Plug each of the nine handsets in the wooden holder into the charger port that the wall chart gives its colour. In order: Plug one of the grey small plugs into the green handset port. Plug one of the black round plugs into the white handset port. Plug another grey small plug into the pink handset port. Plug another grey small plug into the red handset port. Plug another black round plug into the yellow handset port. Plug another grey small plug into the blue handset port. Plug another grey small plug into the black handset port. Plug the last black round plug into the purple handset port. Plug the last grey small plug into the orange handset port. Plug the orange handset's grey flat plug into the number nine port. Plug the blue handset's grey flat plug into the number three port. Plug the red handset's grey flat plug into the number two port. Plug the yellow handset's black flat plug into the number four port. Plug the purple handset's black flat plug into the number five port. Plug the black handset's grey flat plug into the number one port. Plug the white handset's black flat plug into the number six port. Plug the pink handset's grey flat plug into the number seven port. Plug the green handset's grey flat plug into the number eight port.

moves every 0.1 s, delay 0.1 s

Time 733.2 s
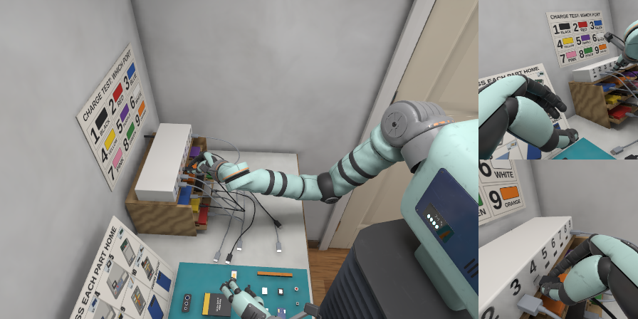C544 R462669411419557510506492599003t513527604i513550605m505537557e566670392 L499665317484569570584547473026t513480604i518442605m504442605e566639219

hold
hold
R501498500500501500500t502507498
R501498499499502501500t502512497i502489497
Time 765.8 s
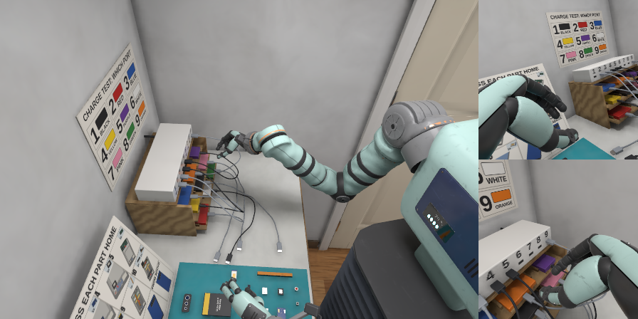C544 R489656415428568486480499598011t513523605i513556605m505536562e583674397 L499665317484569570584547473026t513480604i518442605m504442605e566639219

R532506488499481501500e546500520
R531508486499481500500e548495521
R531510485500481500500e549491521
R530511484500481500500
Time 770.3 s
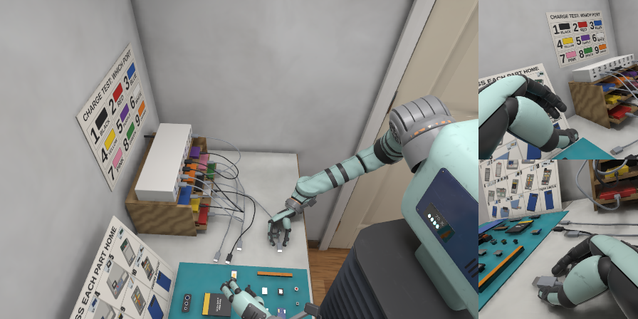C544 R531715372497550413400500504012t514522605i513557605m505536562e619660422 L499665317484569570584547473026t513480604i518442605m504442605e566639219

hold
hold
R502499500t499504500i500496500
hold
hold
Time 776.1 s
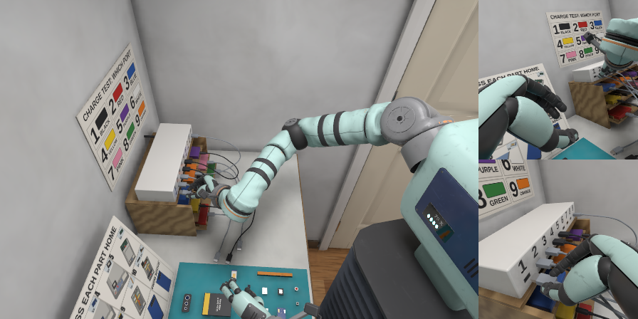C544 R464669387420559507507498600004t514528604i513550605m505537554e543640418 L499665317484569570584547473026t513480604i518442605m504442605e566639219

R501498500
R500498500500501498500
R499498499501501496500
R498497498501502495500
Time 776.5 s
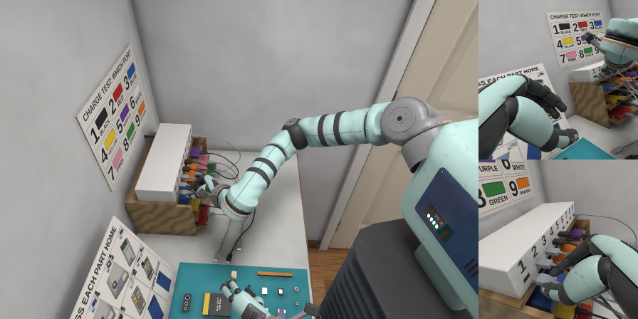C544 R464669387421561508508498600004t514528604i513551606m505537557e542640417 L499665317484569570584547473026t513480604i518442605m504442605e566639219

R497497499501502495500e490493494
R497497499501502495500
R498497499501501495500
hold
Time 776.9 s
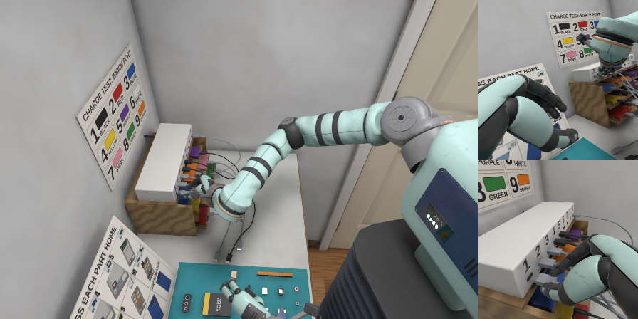C544 R462669387426566511510495599004t514528604i513551606m505537557e538637415 L499665317484569570584547473026t513480604i518442605m504442605e566639219

hold
R501498500
R501498499500501500500
hold
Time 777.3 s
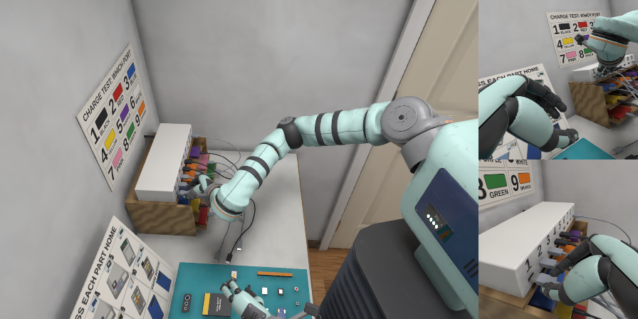C544 R462669387427568511511495599004t514528604i513551606m505537557e538637415 L499665317484569570584547473026t513480604i518442605m504442605e566639219

R501498500500500500500
hold
hold
R500498499500502498500
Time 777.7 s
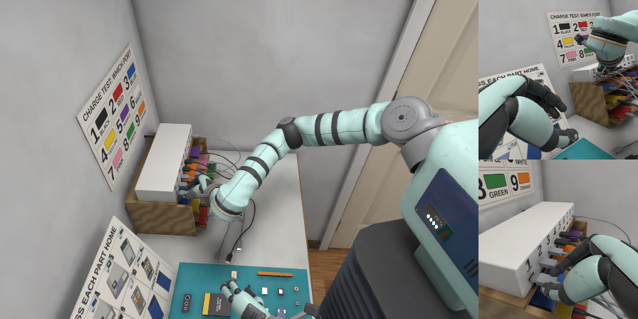C544 R462669387427568511511495599004t514528604i513551606m505537557e538637415 L499665317484569570584547473026t513480604i518442605m504442605e566639219

R499498499500504496500
hold
R500498499500501499500
R499498500
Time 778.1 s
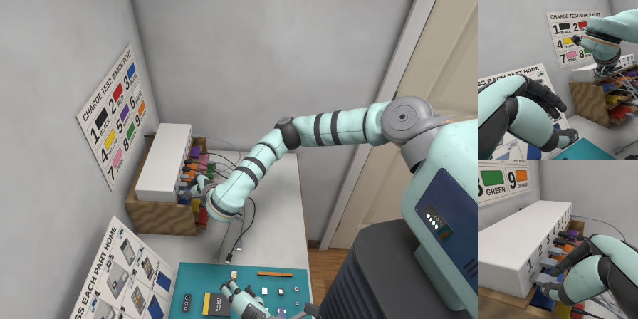C544 R461669387430571514514495599004t514528604i513551606m505537557e536635413 L499665317484569570584547473026t513480604i518442605m504442605e566639219

R499498500
R499498499
R499498499
R499498500
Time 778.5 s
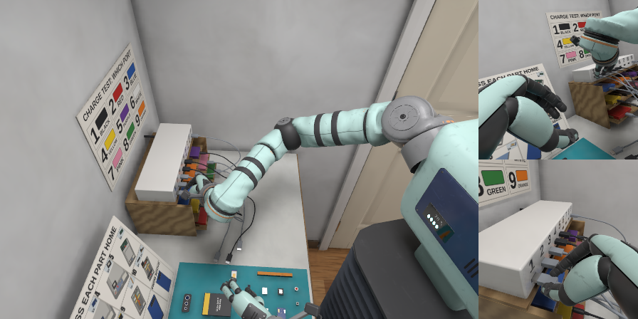C544 R461669387431571514514495599004t513528604i513551606m505537557e535635412 L499665317484569570584547473026t513480604i518442605m504442605e566639219

Ri501494498
Rt501505499i501493498
R500499500t501506499m500500499
Rt502510497i502490497
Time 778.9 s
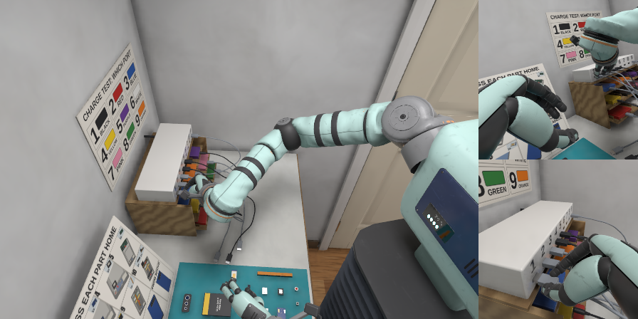C544 R460669387431571514514495599004t513527604i513550605m505537557e535635412 L499665317484569570584547473026t513480604i518442605m504442605e566639219

R500499500499499500500t503519493i504482493
Rt504529486i505472485m500500499
R501498501499499501500t504530485i504470483m500500498
R501499500499498500500t503523488i500478486
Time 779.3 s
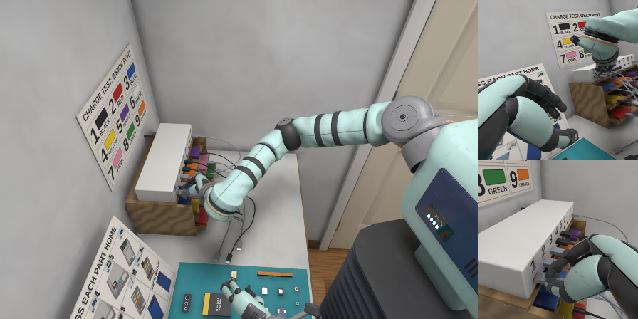C544 R460669387430570512513496599000t510540600i517539602m506537555e536636413 L499665317484569570584547473026t513480604i518442605m504442605e566639219

R501499500t506515492i502484490m500500498
Rt504486507i497516508m500499506
Rt503490507i497513508m500499508
R502498499i498510506
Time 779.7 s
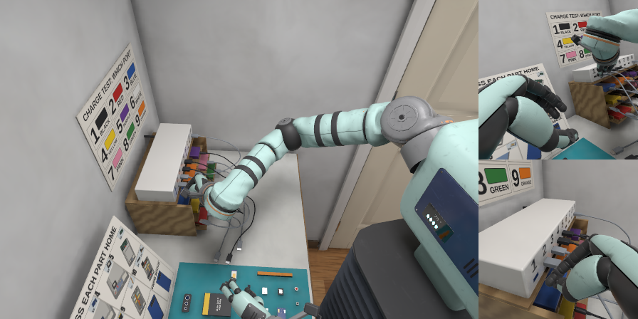C544 R460669387430571511512496599000t507541601i515538602m506536558e537636413 L499665317484569570584547473026t513480604i518442605m504442605e566639219

Rt506495504i499504503
Rt506499500i500499500
Rt507512495i502488494m500500498
Rt509523488i505477486m500500497
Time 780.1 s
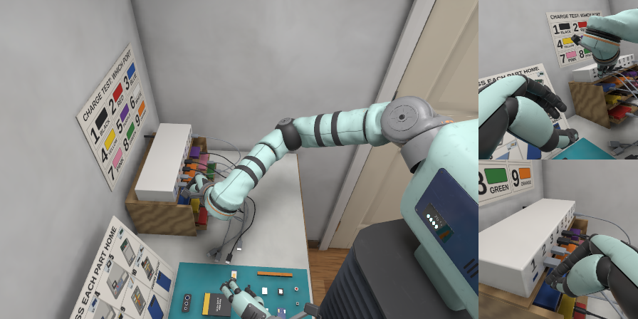C544 R460669387430571511512496599000t507541602i515537603m506536562e537636413 L499665317484569570584547473026t513480604i518442605m504442605e566639219

Rt509525486i505476484
Rt508521487i504481486m500500497
Rt508518489i503486490
Ri503489492m500500498
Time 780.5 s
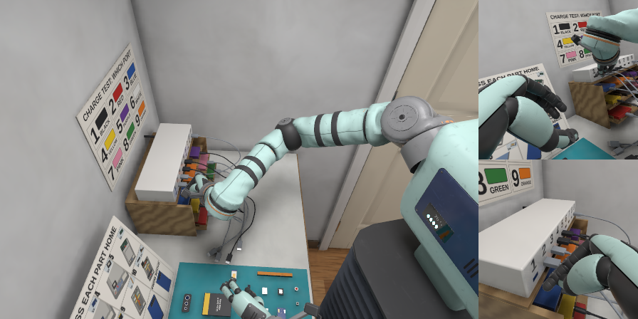C544 R460669387430571511512496599000t508548598i517526597m505538559e537636413 L499665317484569570584547473026t513480604i518442605m504442605e566639219

Rt508515491m500500498
hold
Rt506509497i501495497m500500498
Rt506513494i502491494
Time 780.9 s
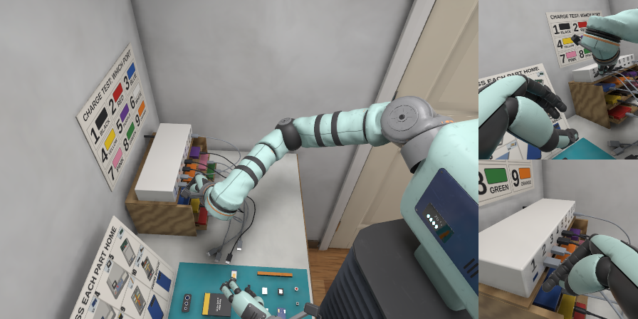C544 R460669387430571511512496599000t509550597i517525597m505539559e537636413 L499665317484569570584547473026t513480604i518442605m504442605e566639219

Rt506512495i501492495m500500498
Rt505501501i499503502
Rt504495503i498509504m500498499
Rt505487505i498515506m500497500
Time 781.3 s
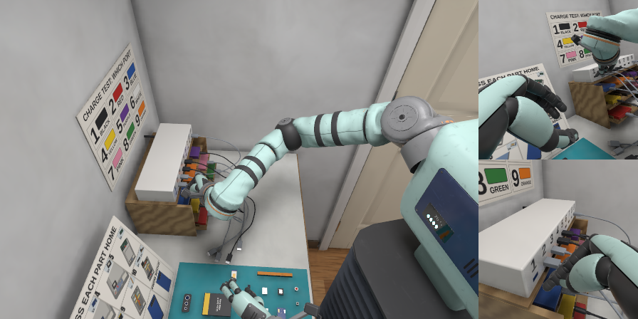C544 R460669387430571511512496599000t507548600i516529600m505540558e537636413 L499665317484569570584547473026t513480604i518442605m504442605e566639219

Rm500496501
Rt505492504m500497502
Rt506497502i499506502
Rt506494503i498509504m500500502
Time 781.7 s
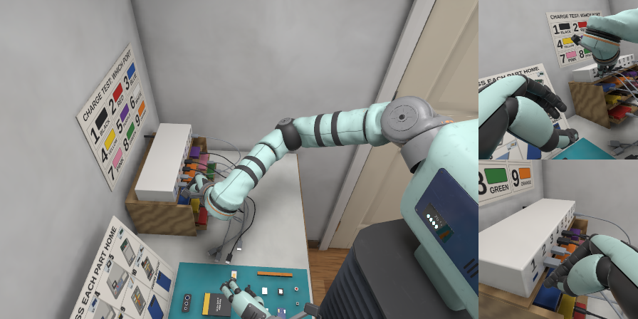C544 R460669387430571511512496599000t507542602i516533602m505537560e537636413 L499665317484569570584547473026t513480604i518442605m504442605e566639219

Rt506495502
Rm500500502
hold
hold
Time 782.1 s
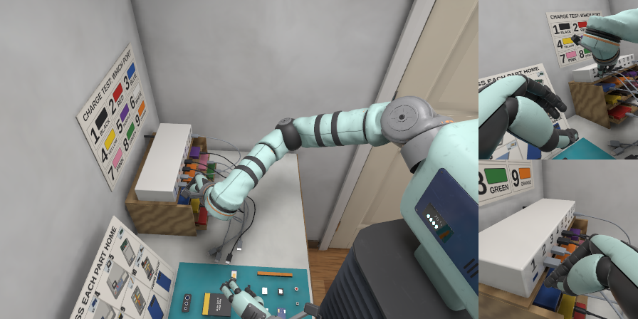C544 R460669387430571511512496599000t507541602i516534602m505537562e537636413 L499665317484569570584547473026t513480604i518442605m504442605e566639219

hold
hold
hold
hold
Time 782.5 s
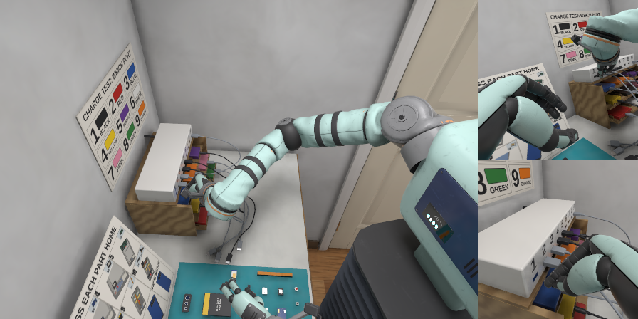C544 R460669387430571511512496599000t507542602i516534602m505537562e537636413 L499665317484569570584547473026t513480604i518442605m504442605e566639219

hold
hold
hold
hold
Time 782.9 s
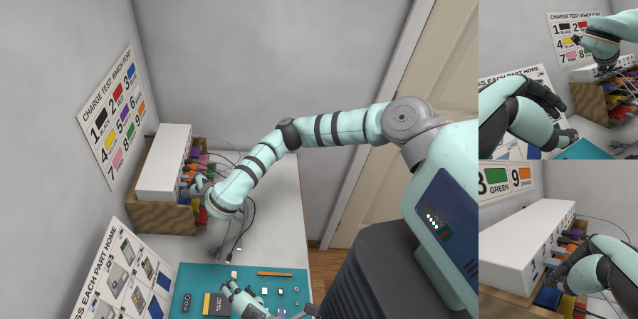C544 R460669387430571511512496599000t507542602i515534602m505537562e537636413 L499665317484569570584547473026t513480604i518442605m504442605e566639219

hold
hold
hold
hold
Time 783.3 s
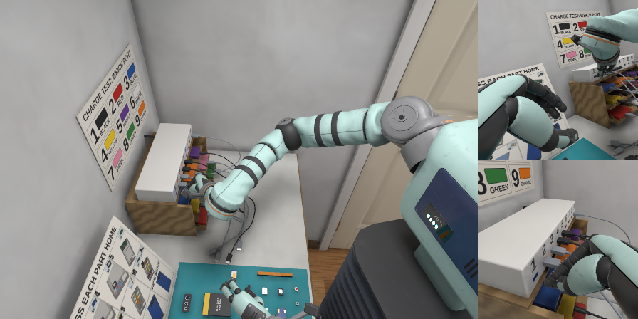C544 R460669387430571511512496599000t507542602i515534602m505537562e537636413 L499665317484569570584547473026t513480604i518442605m504442605e566639219

hold
hold
hold
hold
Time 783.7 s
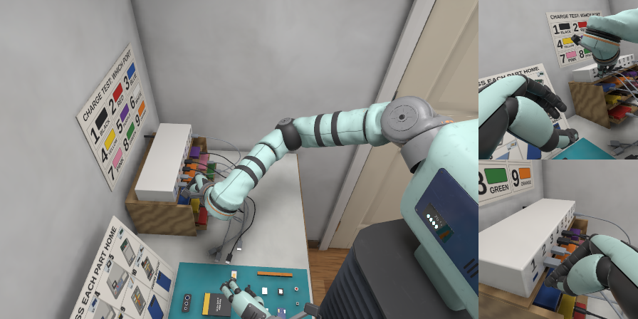C544 R460669387430571511512496599000t507542602i515534602m505537562e537636413 L499665317484569570584547473026t513480604i518442605m504442605e566639219

hold
hold
hold
hold
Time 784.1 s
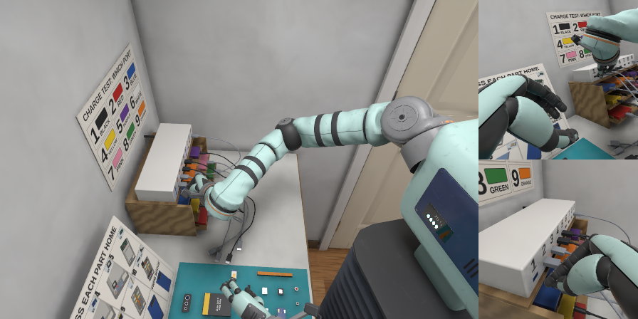C544 R460669387430571511512496599000t507542602i515534602m505537562e537636413 L499665317484569570584547473026t513480604i518442605m504442605e566639219

hold
hold
hold
hold
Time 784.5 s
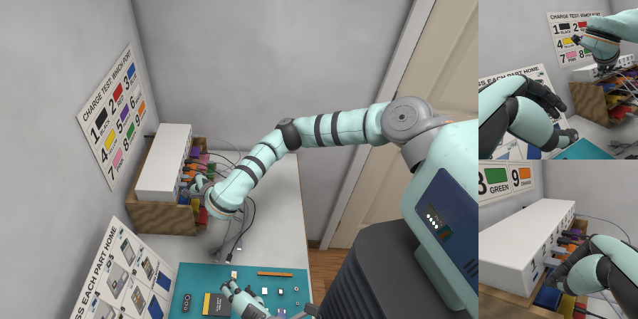C544 R460669387430571511512496599000t507542602i515535603m505537562e537636413 L499665317484569570584547473026t513480604i518442605m504442605e566639219

hold
hold
hold
hold
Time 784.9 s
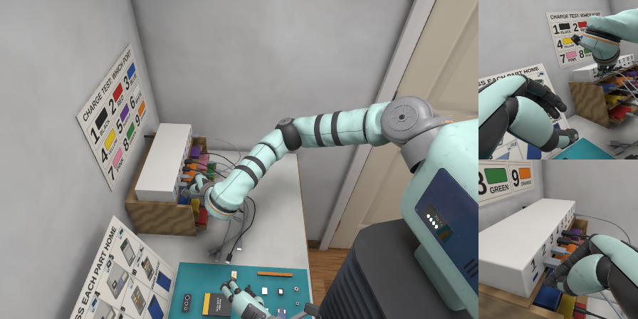C544 R460669387430571511512496599000t507542602i515535603m505537562e537636413 L499665317484569570584547473026t513480604i518442605m504442605e566639219

hold
hold
hold
hold
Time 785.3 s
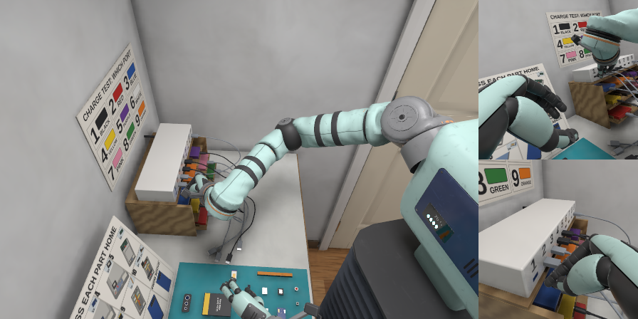C544 R460669387430571511512496599000t507542602i515535603m505537562e537636413 L499665317484569570584547473026t513480604i518442605m504442605e566639219

hold
hold
hold
hold
hold
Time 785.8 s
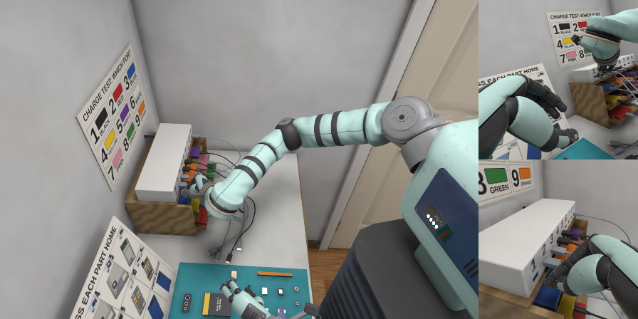C544 R460669387430571511512496599000t507542602i515535603m505537562e537636413 L499665317484569570584547473026t513480604i518442605m504442605e566639219

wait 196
R504497499
R508494496500499500500
R513491492500497500500t506494503i499509503
R518490489500496499500i499508503
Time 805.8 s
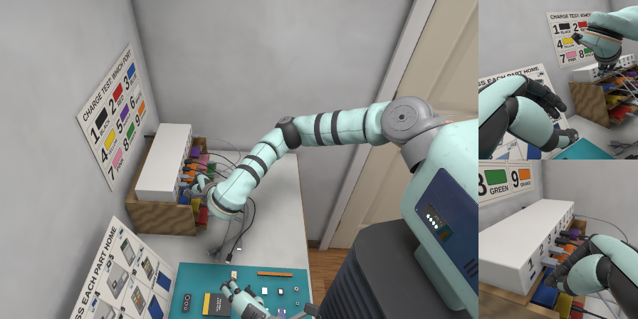C544 R463667385430571509510497599000t507541602i515535603m505537562e537635415 L499665317484569570584547473026t513480604i518442605m504442605e566639219

R521493485500493498500t506489502i498516503
R521497481500490498500t506496502i498508503
R519504477500488498500t505492501i498510502
R517511475500486497500t505495501i499506501
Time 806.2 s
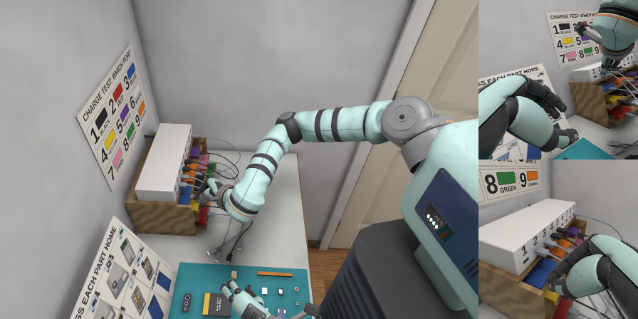C544 R472667376431573500496496600000t510534605i514546606m505537562e538634417 L499665317484569570584547473026t513480604i518442605m504442605e566639219

R514516474500484497500t502492500i499507499
R512519476500484497500t501500500i500501500
R511522482499484497500t500496500i499507500
R508523488499485497500t500494500i499507500e517516505
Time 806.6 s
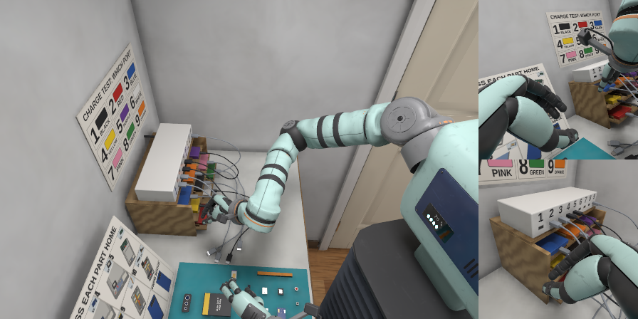C544 R477676366437576484472497596000t512530605i513548606m505537562e543643416 L499665317484569570584547473026t513480604i518442605m504442605e566639219

R506526494500487498500e516514505
R504530498500489499500i500504499e518515504
R503535500499490499500e519516503
R502538500499490498500
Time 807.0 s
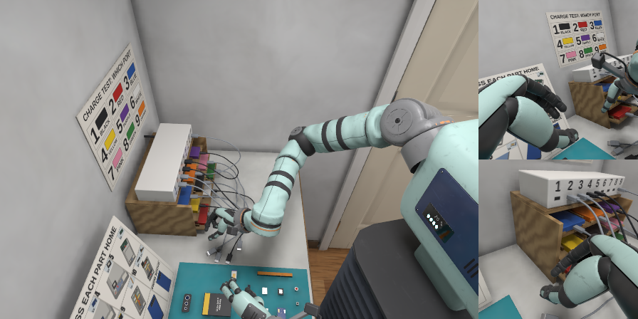C544 R478689364443578473455499589009t512524605i513554605m505537562e551649418 L499665317484569570584547473026t513480604i518442605m504442605e566639219

R501538501500491498500
R501535501500493499500
R500530502
R499523504
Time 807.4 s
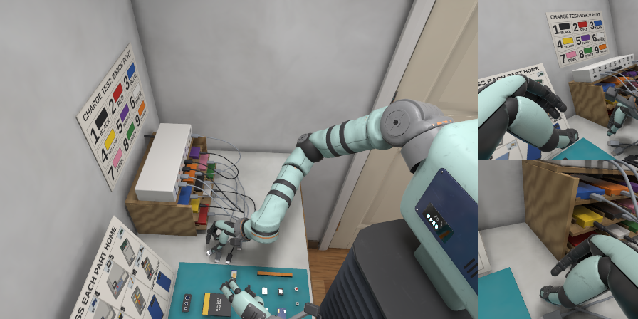C544 R478705364448579467447500585009t512524605i513554605m505537562e556655416 L499665317484569570584547473026t513480604i518442605m504442605e566639219

R499515504
R500508502
R500503501
hold
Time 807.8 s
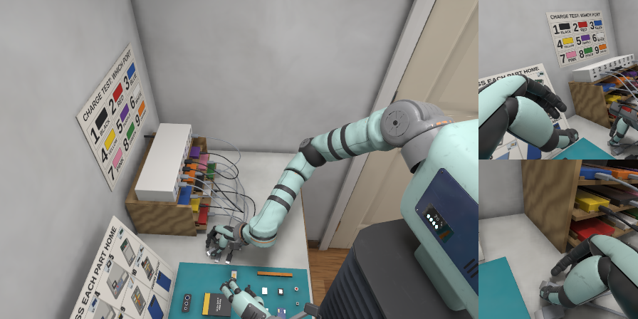C544 R478710365448579467447500585009t512524605i513554605m505537562e557656415 L499665317484569570584547473026t513480604i518442605m504442605e566639219

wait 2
R501499500
R501501499500502500500
R501502499500503500500
R501503499
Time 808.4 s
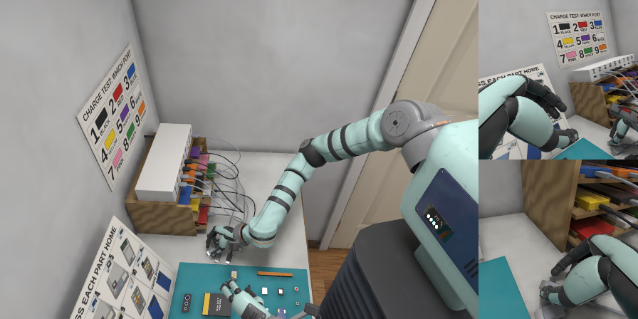C544 R478711365447579468448500586009t512524605i513554605m505537562e557657414 L499665317484569570584547473026t513480604i518442605m504442605e566639219

R501503500
R501503500
R501502500
R501502500
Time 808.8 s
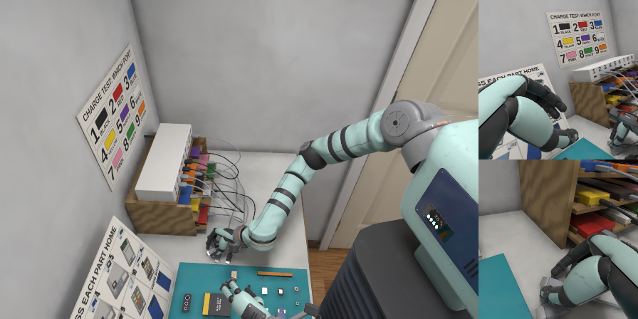C544 R478713365447579469449500586009t512524605i513554605m505537562e558658413 L499665317484569570584547473026t513480604i518442605m504442605e566639219

R501502500
R501502500
R501501500
R501498500
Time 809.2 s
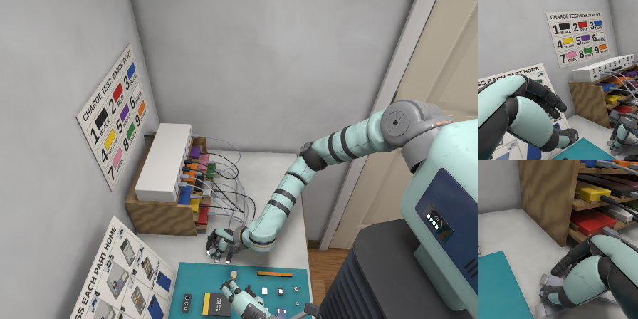C544 R478714365447579468449500586009t513524604i513554605m505537562e558658413 L500665317484569570584547473026t513480604i518442605m504442605e566639219

Rt499500500
hold
hold
hold
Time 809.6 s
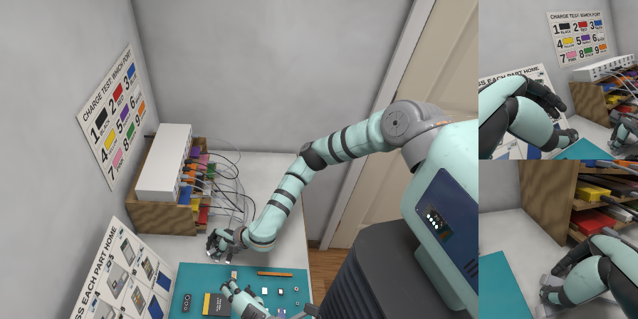C544 R478714365447579469449500586009t513524604i513554605m505537562e558658413 L499665317484569570584547473026t513480604i518442605m504442605e566639219

hold
R500498499t500505500i500496500
hold
R501498500t500505500
Rt500501500i500499500
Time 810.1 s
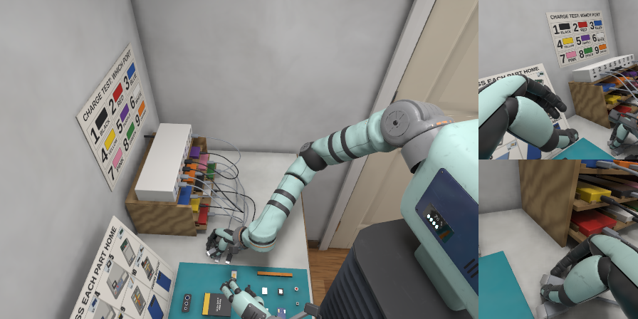C544 R477714364447579469449500586005t513527605i513552605m505537562e558658413 L499665317484569570584547473026t513480604i518442605m504442605e566639219

Rt500505498i500495498m500500499
Ri501495498m500500497
Rt500506498i501494498
Ri501495499m500500497
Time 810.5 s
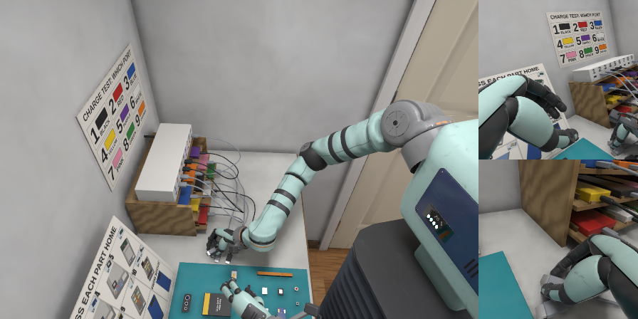C544 R478714365447579469449500586004t513527604i513551605m505537561e558658413 L499665317484569570584547473026t513480604i518442605m504442605e566639219

Rm500500497
hold
Rm500500497
hold
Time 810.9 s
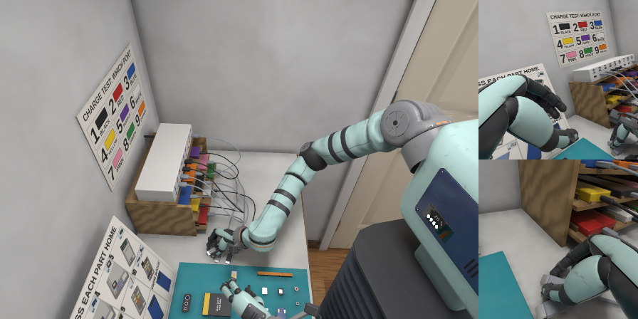C544 R478714365447579469449500586004t513527604i513551605m505537557e558658413 L499665317484569570584547473026t513480604i518442605m504442605e566639219

hold
R499498499500501500500
R498498499500502500500
R496498499500504500500
R495498499500505500500
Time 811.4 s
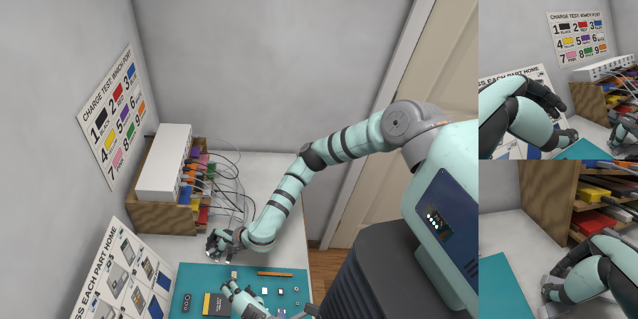C544 R477714364446579470451500587004t512527604i513551605m505537556e557658411 L499665317484569570584547473026t513480604i518442605m504442605e566639219

R494497498500504501500
R494497499501504501500
R495498499501504500500
R497498499500503500500
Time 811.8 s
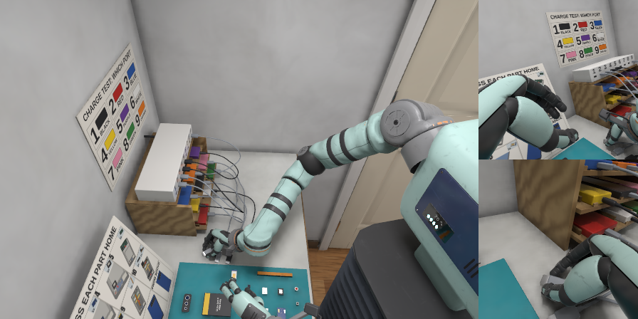C544 R474714364444579474457499590004t512527604i513551605m505537556e554659407 L499665317484569570584547473026t513480604i518442605m504442605e566639219

R499498500t501505499i500496499
Rt501503499i500497499m500500501
Rt500502500
hold
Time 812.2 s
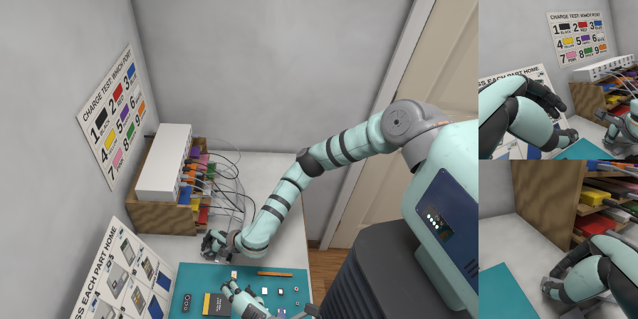C544 R473713364444579475458499591001t514530604i513550605m505537556e554659407 L499665317484569570584547473026t513480604i518442605m504442605e566639219

Rm500500501
Rt499501500i500499500m500500502
R501498500t499497500i499502500m500499503
R502497501499500501500t499493501i499506501m500499504
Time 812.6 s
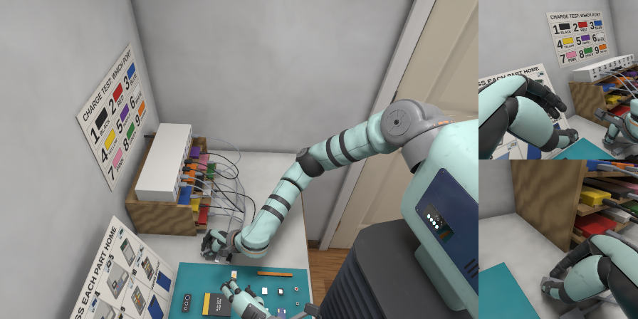C544 R473713364444579475458499591001t513530604i513550605m505537557e554659407 L499665317484569570584547473026t513480604i518442605m504442605e566639219

R504495502498499503500t499495500i499504500
R507495503498498505500t500494500i500505500m500500502
R508495504497498506500i500503500m500501502
R507496503497498506500
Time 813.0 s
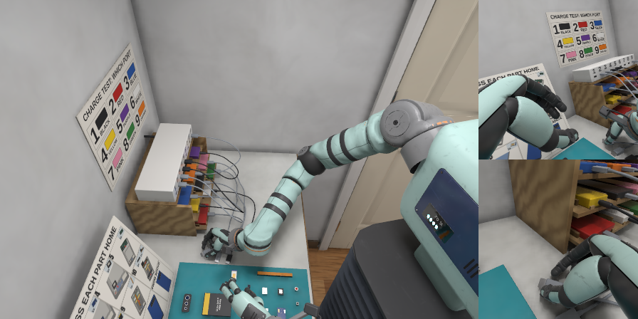C544 R475712365440575472457500590009t513524604i513555605m505536561e558659411 L499665317484569570584547473026t513480604i518442605m504442605e566639219

R505497502498499505500t500499500
hold
R501499500
hold
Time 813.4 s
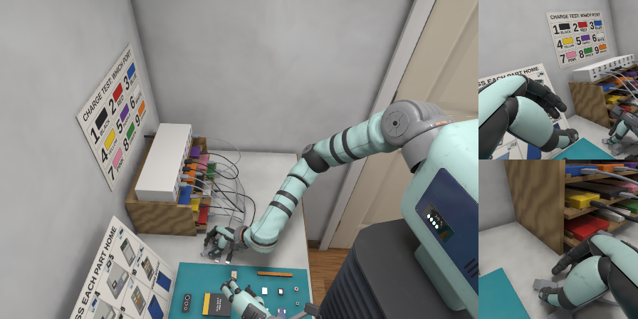C544 R476711366437571469456500590012t513522604i513557605m505537562e560659412 L499665317484569570584547473026t513480604i518442605m504442605e566639219

hold
Rt500502500i500498500
R502499500503500501500t500504499i500496499m500500499
R502499499507500502500t500502500i500498500m499500500
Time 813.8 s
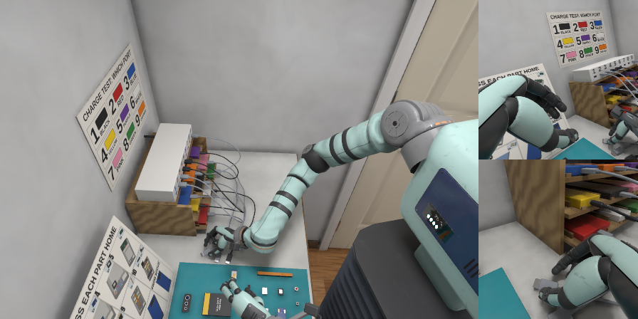C544 R476711366437571469456499590011t513522604i513556605m505537562e560660412 L499665317484569570584547473026t513480604i518442605m504442605e566639219

R501499499511499502500t500503500i500497500
R501499499512499502500t500499501i500501501m500500501
R501499498511500502500t500502500i500497500m501500500
R501499499509500502500t500499500i500501500
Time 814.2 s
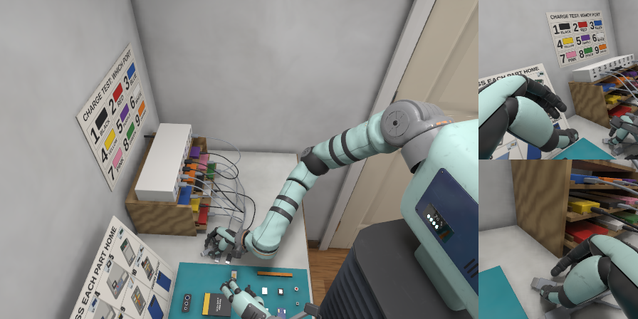C544 R476712366435573480455484588008t513524604i513554606m505536562e558660408 L499665317484569570584547473026t513480604i518442605m504442605e566639219

R502501499505500501500
R502502500
R501502500
R501502500
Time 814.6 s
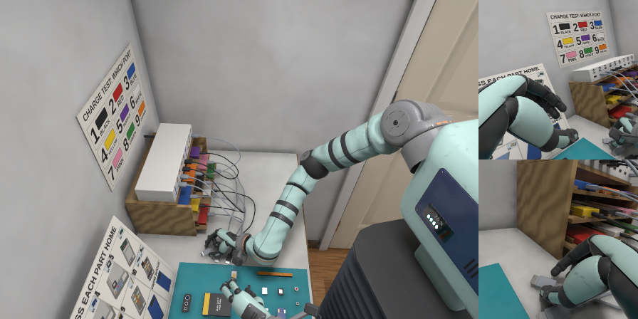C544 R477713366434574485455478587009t513524604i513554605m506537562e558661407 L499665317484569570584547473026t513480604i518442605m504442605e566639219

R501502500
R501503500
R500503500
R500498500t498498501
